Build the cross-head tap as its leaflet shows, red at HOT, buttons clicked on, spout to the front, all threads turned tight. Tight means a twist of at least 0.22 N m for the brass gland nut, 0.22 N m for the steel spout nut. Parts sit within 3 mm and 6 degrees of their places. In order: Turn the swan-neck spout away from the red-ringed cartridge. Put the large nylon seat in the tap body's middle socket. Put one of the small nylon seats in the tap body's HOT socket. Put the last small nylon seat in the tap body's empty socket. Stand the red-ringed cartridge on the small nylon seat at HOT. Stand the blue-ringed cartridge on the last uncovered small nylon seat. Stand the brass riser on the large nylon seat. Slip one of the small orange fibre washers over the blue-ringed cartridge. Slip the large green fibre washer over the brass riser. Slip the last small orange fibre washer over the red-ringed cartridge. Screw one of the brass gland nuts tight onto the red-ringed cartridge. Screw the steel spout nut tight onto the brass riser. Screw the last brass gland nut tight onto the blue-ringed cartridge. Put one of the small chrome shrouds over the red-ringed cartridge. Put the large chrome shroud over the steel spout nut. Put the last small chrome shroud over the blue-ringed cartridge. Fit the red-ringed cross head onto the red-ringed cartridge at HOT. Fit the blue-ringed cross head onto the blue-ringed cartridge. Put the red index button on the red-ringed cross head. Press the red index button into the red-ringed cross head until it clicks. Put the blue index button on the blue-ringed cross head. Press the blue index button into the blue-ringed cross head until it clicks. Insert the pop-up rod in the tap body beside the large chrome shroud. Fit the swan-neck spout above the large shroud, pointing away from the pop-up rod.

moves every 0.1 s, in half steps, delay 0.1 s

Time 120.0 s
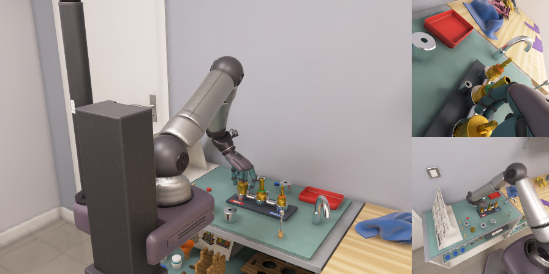C519 R534661586500600500588500453051t515514625i523580625m506580625r490540565l478540558e515546538

R500498496500362500500l501500501
R498498496500362500500
R498498496501362502500
R497498495501362502500l500499501
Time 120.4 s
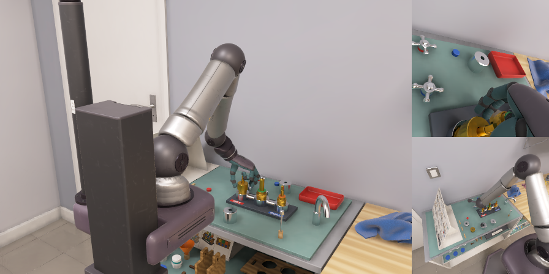C519 R534661586501600499596500529051t515514625i523580625m506580625r490540566l479540559e515536529

R496500493501362502500e571490418
R496500493501362502500e598512405
R499500494501362502500e617534394
R502498495501362502500
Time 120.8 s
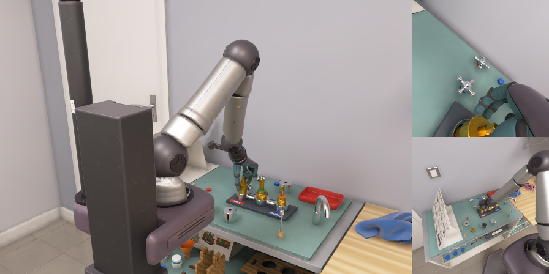C519 R533661586500600499547501588051t515514625i523580625m506580625r490540566l479539560e524533518

R504498494503362501500
R506498495503362501500
R506498495503362501500e574586460
R507498496501362502500
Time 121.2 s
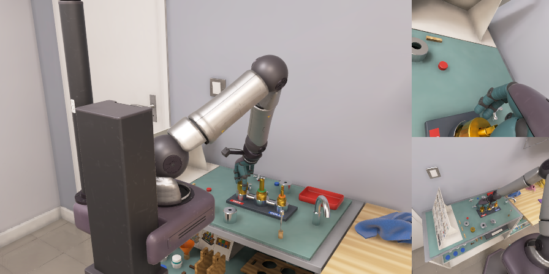C519 R533661586501600499470501595051t515514625i523580625m506580625r490540566l479539560e541541503

R505498497501362502500
R505498497499362503500
R504498498499362503500
R504500498498362501500t500505500i500495500m500495500
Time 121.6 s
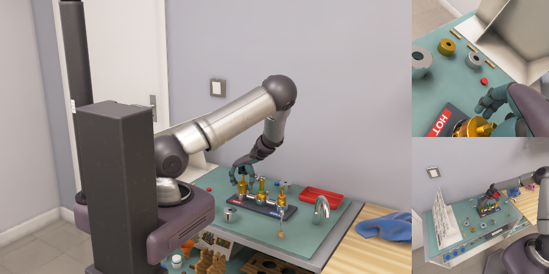C519 R534661585501600500411501546051t515514625i523580625m506580625r490540566l479539560e548555504

R502500499498362501500
R502500499498370501500t500505500i500495500m500495500
R500498500498406501500t500504500i500495500m500495500
R500498500498448501500t500504500i500495500m500495500
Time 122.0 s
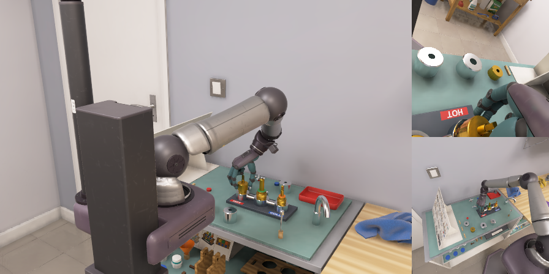C519 R534661585500600501404501472040t515519625i523574625m506574625r490540566l479539560e545566519

R500498500t500499500i500495500m500495500
Rt500502500i500499500m500499500
Rt500515497i500494499m500494498r500500499l500501498
Rt502528492i499488496m500488495r500500497l501500497
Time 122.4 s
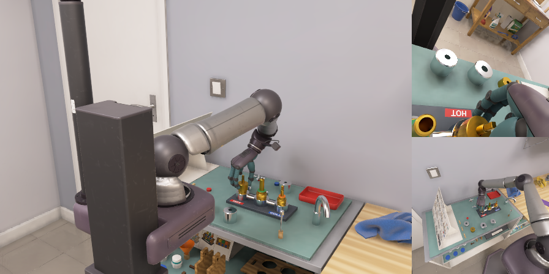C519 R534661585500600500409500458037t516519625i524571626m506571626r490540566l479539560e543568524

Rt503535488i498483495m500483493l501500497
R499498498500508500500t503533489i498483495r500500497l501501497
R499498498500544500500t502534488i498482495m500482493r500500497l501500497
R499498498500588500500r500500497l500500498
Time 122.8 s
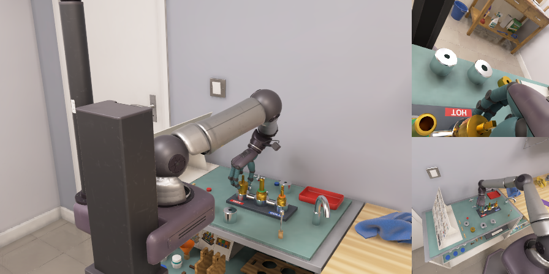C519 R534661586500600500408500460033t516522624i524570625m506571625r490540562l479540556e543569524

R499498498500622500500t503534488r500500497l500500498
R499498498502636499500
R499498498502640499500r500501497l500501498
R499498498503642501500
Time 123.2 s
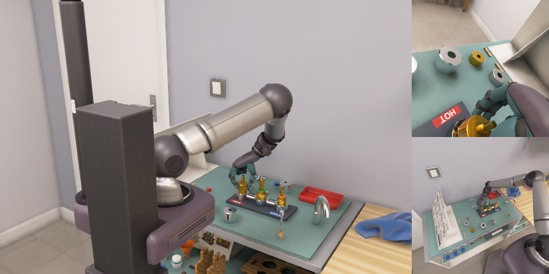C519 R534661586501600499403501524033t515522624i525570625m507571625r491540559l479540553e547562513

R499498498503642501500
R499498498503642501500t504534488r499501499l500501499
R499498498500640500500
R499498498500640500500
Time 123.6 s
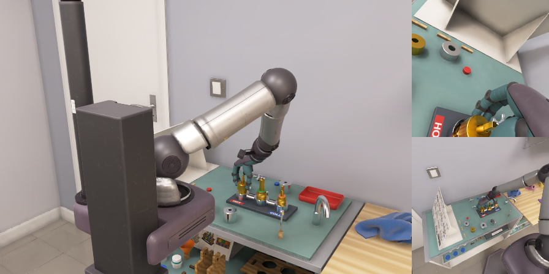C519 R534661586500600499450500586033t515522624i525570625m507570625r490541557l478541552e547550501

R499498498502640499500t505534488r500501499
R499498498501640497500e393428590
R499498498501640497500
R499498498498638496500e369458615
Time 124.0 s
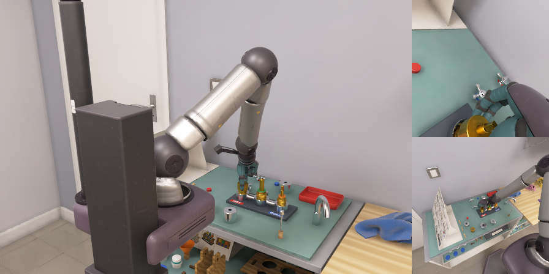C519 R534661586499600500527500596033t515522624i525570625m507571625r490542556l478541551e535537508

R500498500498636496500
R500498500498634496500
R500498500499636498500e435520576
R499498498499638498500
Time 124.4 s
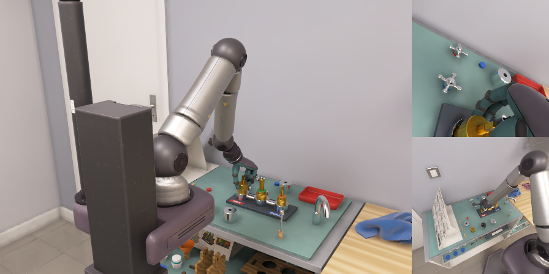C519 R534661586500600501586500550033t516521625i525569625m506570625r490542556l478541551e516532525

R499498498497640499500m499484494r500501500
R497498499498640501500
R497498499498640501500
R497498499498640501500
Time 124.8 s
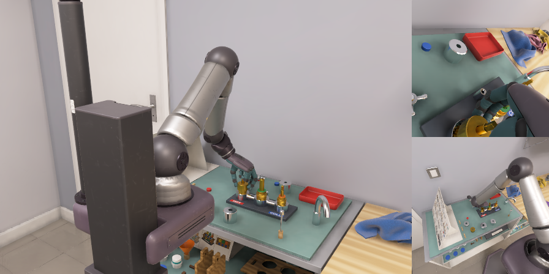C519 R534661585500600501596500473033t517521625i525569625m506569625r490543556l478541551e511538535

R497498499498640501500
R497498499500640500500
R500500500500640500500
R500500500500638500500t502531490i497486496m500487495e549580509
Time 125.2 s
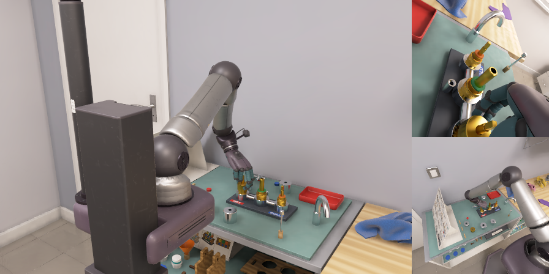C519 R534661585501600500548500412033t517521625i525569625m506569625r490543556l478541551e514550541

R500498500501608502500t501513497i499494498m500495498
R500498500501568502500t500499500i500501500m500501500
R500498500501532502500t500498500i501503500m500503500
R501498502500510500500t501496500i500505500m500504500
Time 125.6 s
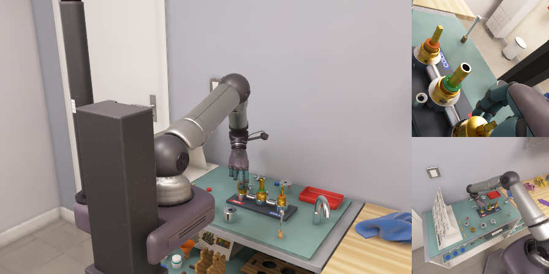C519 R534661585500600500493500400037t516518625i525570625m506571625r490543556l478541551e521559542

R501500502500492500500t500493500i500510500m500509500r500499502l500499501
R502500499500474500500t499495499i499507500m500507500r500498506l500498505
R500500500501440502500t499498500r500499505
R499498498501406502500t499501500
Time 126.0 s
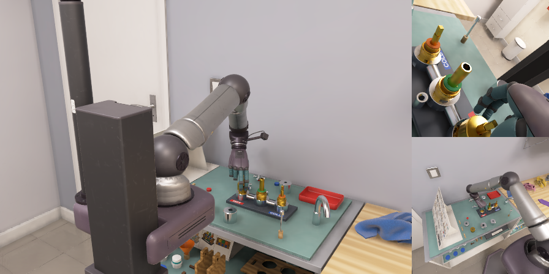C519 R534661585500600499498499400051t516513624i524579625m506579625r490541560l478540555e521560542

R500498500502378499500r500500502l501500502
R499498498502366499500r500500502
R499498498500364500500r500500502l500500502
R499498498500362500500r500500502l500500502
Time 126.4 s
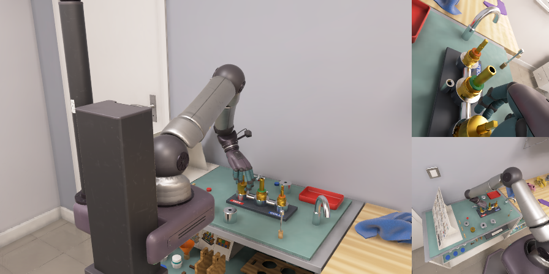C519 R534661585500600500560500420051t515514624i524579625m506579625r490541563l479539557e517552541

R499498498500362500500
R499498498500362500500r500499501
R499498498500364500500r500499501
R499498498502364499500
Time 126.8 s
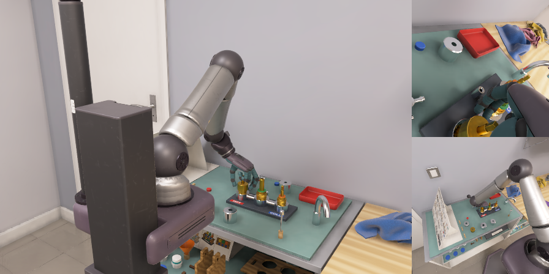C519 R534661586500600500599500486051t515514624i524579625m506579625r490541565l479539559e515541535

R498498496502364499500
R497498495500362500500
R496498493501362502500e562484423
R498500492499362503500e593506408
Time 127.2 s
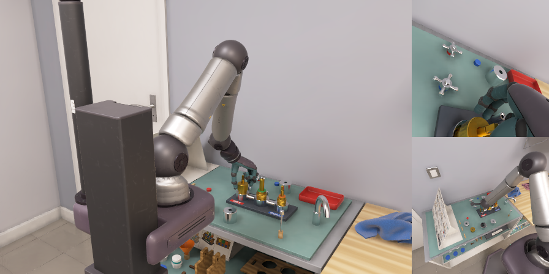C519 R534661586501600500581499559051t515514624i524579625m506579625r490540566l479539559e517533526

R499500494501362502500
R502500495501364502500
R503498496503364501500
R505498496503364501500
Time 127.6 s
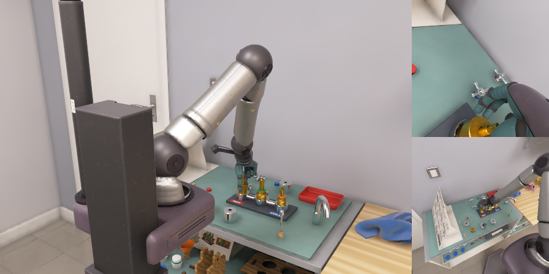C519 R533662586500600499515501599051t515514624i524579625m506579625r490540566l479539559e532535511

R506498495501364502500e579584448
R509498496501364502500t500504500i500497500m500497500e560588482
R507498496501364502500t500505500i500495500m500495500e541586516
R505498497501366502500t500505500i500495500m500495500
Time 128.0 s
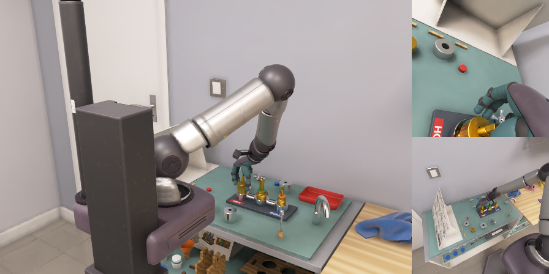C519 R533661585501600499441501581047t515516625i524578625m506578625r490540566l479539559e546547501

R504498498501398502500t500505500i500495500m500495500
R504498498499440503500i500496500m500495500
Rt499504500i500496500m500495500
Rt499499500i500495500m500501500
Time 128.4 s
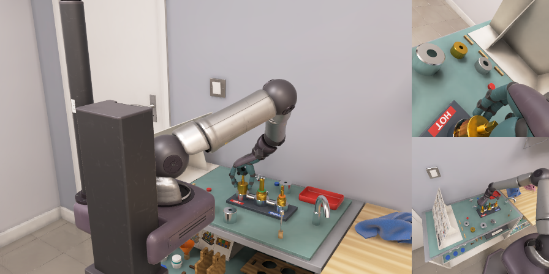C519 R534661585500600500408500539037t516520625i524572625m506572626r490540566l479539559e549558506

Rt500510498i499496499m500495498
Rt502523494i498491498m500489496r500500497l500500498
R500498500500518500500t502525493i498489497m500487496l501500497
R500498500500558500500i499488497m500487496r500500497
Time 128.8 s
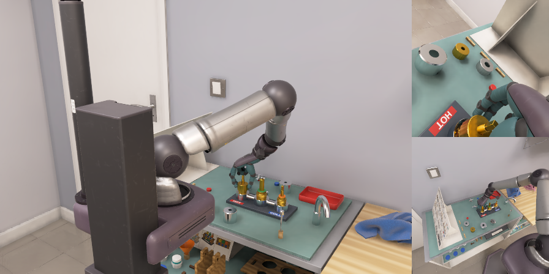C519 R534661585500600500408500538034t516522624i524571625m506572625r490540564l478539558e549559507

R498498501502600499500m500487496r500500497l501501498
R500498500502628499500r500500497l500500498
R499498498502638499500r500500497l500500498
R499498498500640500500t502528492i498487497m500486496r500500497l500500498
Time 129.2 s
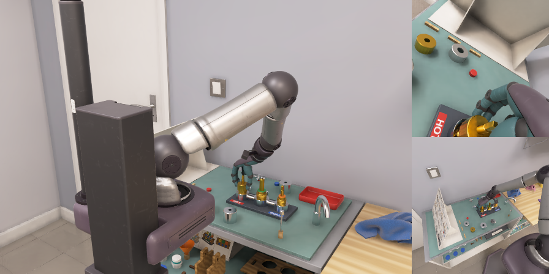C519 R534662585500600500440500580034t516522624i524570625m506571625r490540560l479540555e548552502

R499498498500642500500t502531490i498486496m500485495l500501498
R499498498500642500500t503534488i497484496m499483494r500501498l500501498e403422579
R501498497501642497500t504534488i497485496
R501498497500638496500t505534488l500501499e371448614
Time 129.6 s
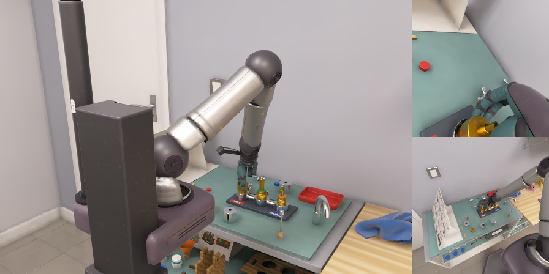C519 R533662586498600500516501599033t514522624i524570625m506571625r491541557l479541552e537539506

R504498498498636496500r499501499l500501499
R504498498498636496500e386488600
R504498498499636498500
R501498497499638498500r500502499
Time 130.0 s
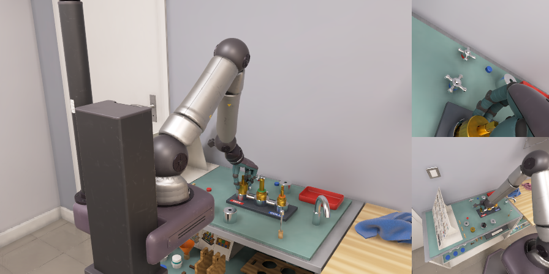C519 R534662586499600501581500559033t516522624i524570625m505570625r490542556l478542551e518532523

R501498497497638499500
R501498497497640499500
R498498496498642501500
R498498496498642501500
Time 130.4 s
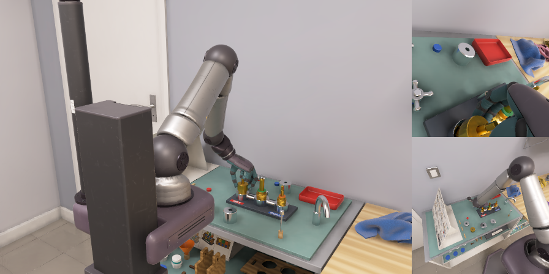C519 R534662586501600501599500485033t517522624i524570625m505570625r490543556l478542551e511537534

R498498496499642503500
R499500498499640503500
R499498498499640503500
R499498498499640503500t501534488
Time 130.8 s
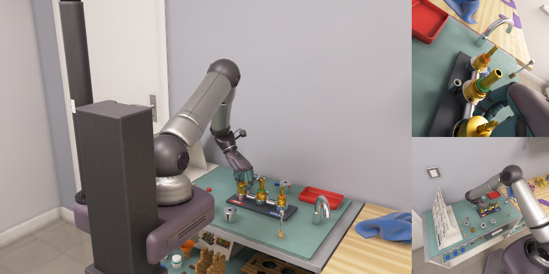C519 R534662586501600501558500418033t516522624i524570625m505570625r490543556l478542551e513548541

R499498498499632503500e556576501
R496498497499594503500
Rt509534489
R495498498501520502500t513534488
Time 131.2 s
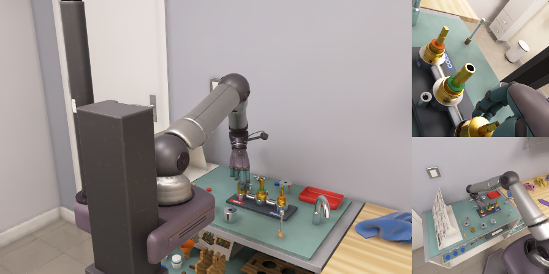C519 R535662585500600499495499400033t507522624i525568625m506571625r490543556l478542551e520559542

hold
Rt515535488
Rt515534489i497488496
Rt507517497i498494499m500492498
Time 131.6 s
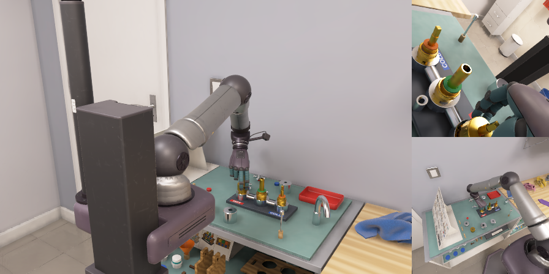C519 R535662585500600499491499400033t508521624i525568625m506571625r490543556l478542551e521561542

Rt499500500i500501500m500501500
Rt499498500i500502500m500502500
R498500501t499497499i500503500m500505500
Rt502491499i500509500m500509500r500498502l500499502
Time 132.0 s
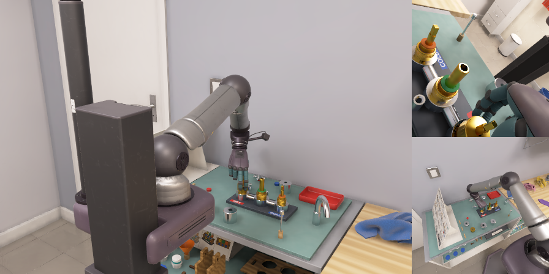C519 R534661585500600499491499400038t508519624i525571625m506572626r490543556l478542551e521560542

Rt505493500i499511500m500506500r500499504l501497503
Rt505497501i499506500r500498507l501498505
Rt504501501i499501500l500499503
Rr500500503l500500502
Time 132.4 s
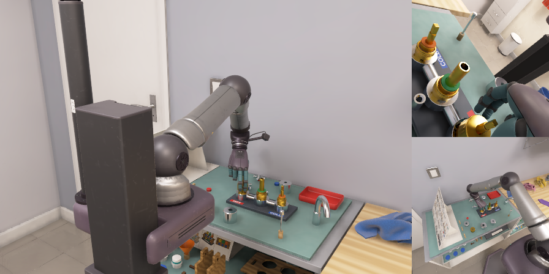C519 R534662585500600500490500400053t513512624i524580625m506579626r490541561l479539555e521561542

Rt502502500r500500502l500500502
Rt501501500r500500502
Rr500500502l501500502
Rr500500502
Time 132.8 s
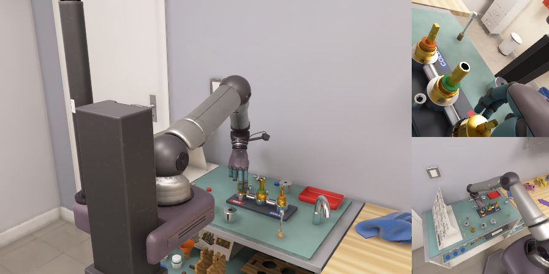C519 R534662586500600500490500400050t515514624i524580625m506579626r490541564l478539558e522561542

Rr500499501l500500502
R501492497l500500501
R501470497
R499442498500496500500t500495500i500505500m500505500
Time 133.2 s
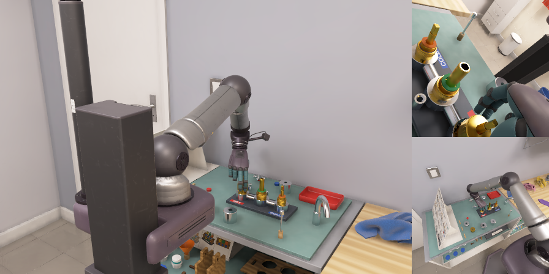C519 R534661586500600500490500400050t515514624i524580625m506579626r490540566l479539559e522561542

R493408499500486500500
R484392503500470500500
R472410507500448500500
R459444511500428500500
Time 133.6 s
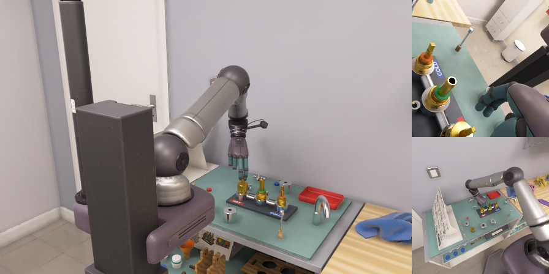C519 R533647586500600500500500400060t515509624i524584625m506584626r490540566l479539559e520553539

R452482512500414500500
R451506513500408500500
R451518513500406500500
R451524513500406500500
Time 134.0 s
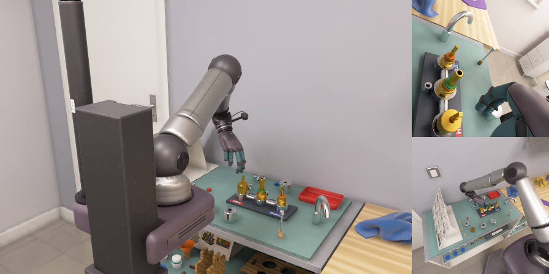C519 R525644588500600500546500411060t515509624i524584625m506584626r490540566l479539559e514545538

R452526515500406500500
R449526514500406500500
R449524514502408499500
R451524513502408499500
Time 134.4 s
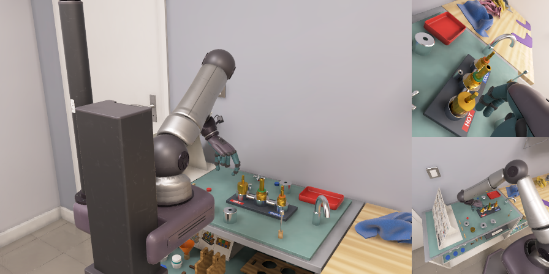C519 R517649591500600499585500447060t515509624i524584625m506584626r490540566l479539559e509541538

R451524513502408499500
R451526513500406500500e480480492
R451526513500406500500
R451524513500406500500
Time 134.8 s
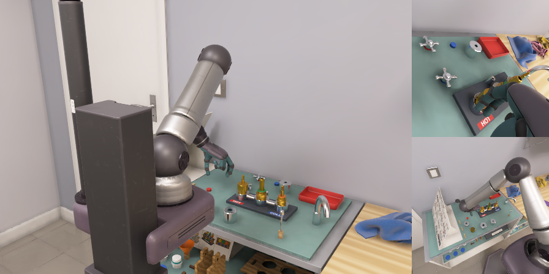C519 R509653594500600500600500497060t515509624i524584625m506584626r490540566l479539559e506537537

R451524513501408502500
R451524513501408502500
R451526513501408502500
R451526513500406500500
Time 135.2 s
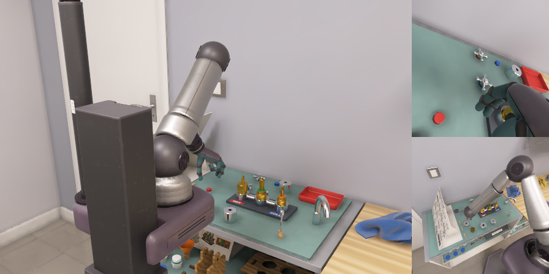C519 R501657597500600499587500549060t515509624i524584625m506584626r490540566l479539559e505535535

R451526513502406499500
R452526512503408501500
R452526512501410502500e538518497
R457524512501416502500
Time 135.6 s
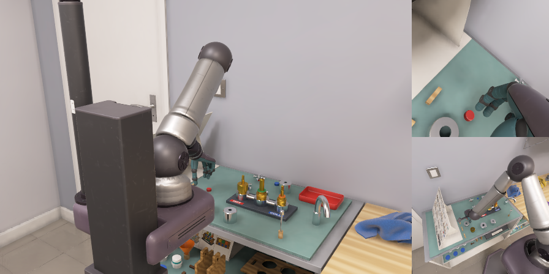C519 R492662599501600500551500586060t515509624i524584625m506584626r490540566l479539559e507535535

R465520510501428502500
R474514506501446502500
R487506504501468502500
R494502501
